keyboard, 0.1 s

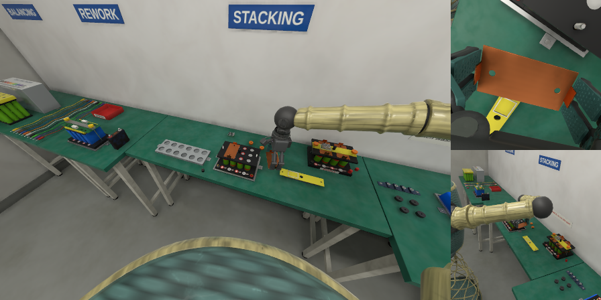R 231 540 487, 1 100 0, 9 0 100, 107. Camera 644, 0 70 71, 100 0 0

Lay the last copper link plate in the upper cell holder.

> a21 r5 w11 e3 x7
